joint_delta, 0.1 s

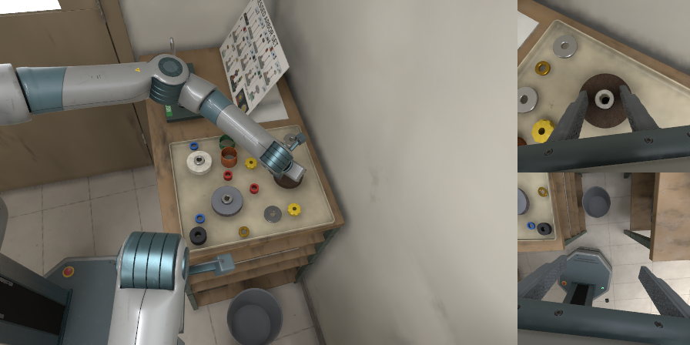R joints 99 34 -80 117 -77 100 -95, 507 -126 342, 0 0 -100, 0 -100 0, 128. L joints 76 27 -95 65 52 -75 96, 815 331 55, 33 38 -87, 76 -65 0, 57. Torso joints 778. Base. Camera 589 -253 1020, 11 51 -85, 99 -7 8

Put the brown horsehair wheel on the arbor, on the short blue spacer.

L500500500500500500500468 B500500500
